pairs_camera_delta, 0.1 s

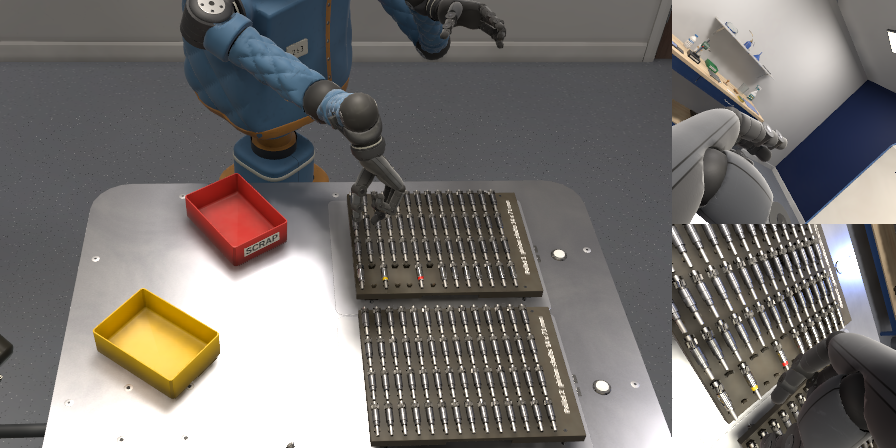R 63 -14 1789, -32 92 23, 86 18 47, 15, tips 16 25 123, 25 68 125, 6 44 75, -13 40 67. L 294 -412 1972, -1 71 -71, -100 5 7, 96, tips 17 13 122, 29 -106 124, 6 -107 125, -18 -107 121. Camera 1411, 4 -72 -69

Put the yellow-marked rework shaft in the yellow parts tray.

R: position x=+11 y=+19 z=+10 rotation rx=-0.3 ry=+13.4 rz=-2.5 grip=-1 thumb thumb_x=+0 thumb_y=+0 thumb_z=+0 index index_x=+0 index_y=+0 index_z=-1 middle middle_x=+0 middle_y=+0 middle_z=+0 ring ring_x=+0 ring_y=+0 ring_z=+0 | L: position x=+0 y=+0 z=+0 rotation rx=-0.1 ry=+0.0 rz=+0.0
